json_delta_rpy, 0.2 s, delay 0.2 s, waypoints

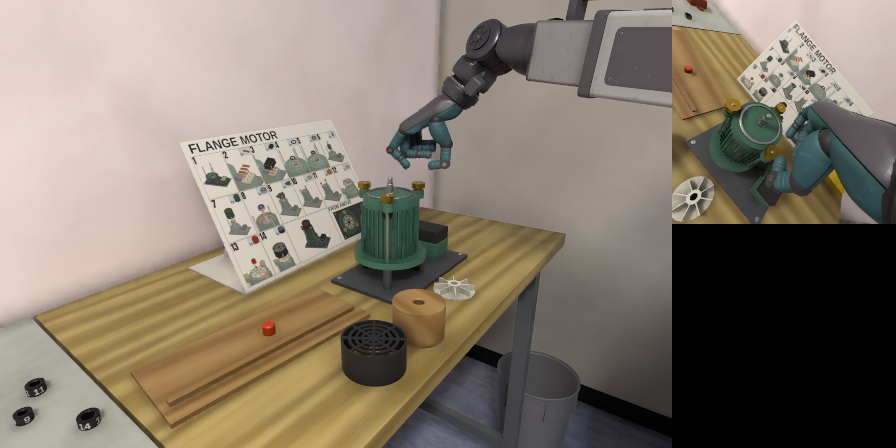R 645 -198 1021, 0 0 -100, 98 22 0, 14, tips 17 24 104, 18 71 105, 6 36 87, -8 31 78, -18 32 70. Base. Camera 296 500 1194, 58 -74 -33, -80 -60 -4

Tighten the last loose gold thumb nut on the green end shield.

{"arm": {"position": {"x": 0.9, "y": 0.2, "z": -0.3}, "rotation": {"roll": 0.6, "pitch": -0.5, "yaw": 31.5}, "grip": 0.16, "thumb": {"thumb_x": 0.2, "thumb_y": -0.6, "thumb_z": 0.2}, "index": {"index_x": 0.0, "index_y": -0.2, "index_z": 0.0}, "middle": {"middle_x": -0.1, "middle_y": 0.2, "middle_z": -0.4}, "ring": {"ring_x": -0.1, "ring_y": -0.3, "ring_z": -1.0}, "little": {"little_x": 0.3, "little_y": 0.1, "little_z": 0.3}}, "base": {"forward": 0.8, "left": -0.1, "turn_left": 0.0}}
